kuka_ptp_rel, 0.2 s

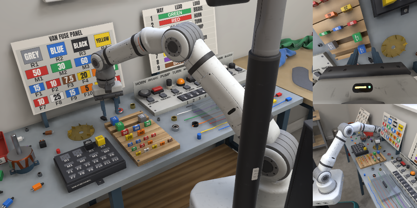R joints -41 42 74 1 65 33, 544 424 90, -1 0 -100, -13 99 0, 40. Torso joints 447. Camera -521 417 725, 85 -14 -50, -20 -98 -5

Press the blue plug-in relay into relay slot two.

PTP_REL {A1 1.13, A2 1.04, A3 -0.11, A4 0.20, A5 -0.94, A6 -8.12}
